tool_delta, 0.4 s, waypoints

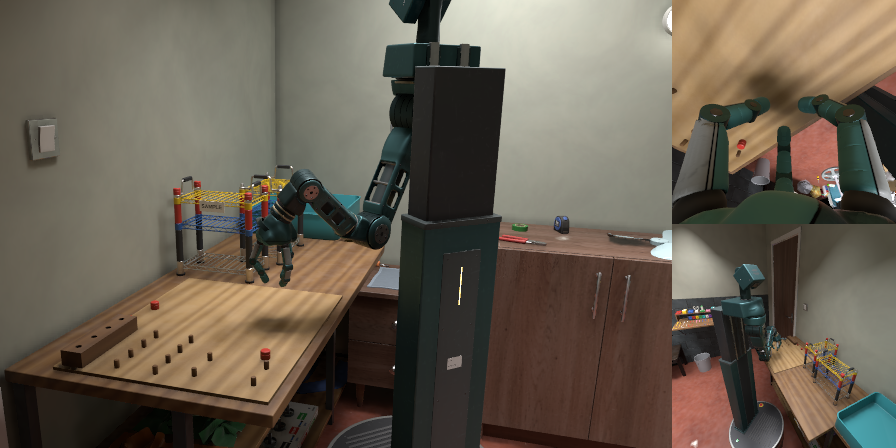R -136 481 1355, 0 100 1, 100 0 6, 39, tips 0 -28 152, 24 14 152, -24 14 152. Base. Camera 603, 0 24 97, 100 -2 0

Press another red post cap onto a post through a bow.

R352486536500499460501t500500500i500499500m499500500 B500500500
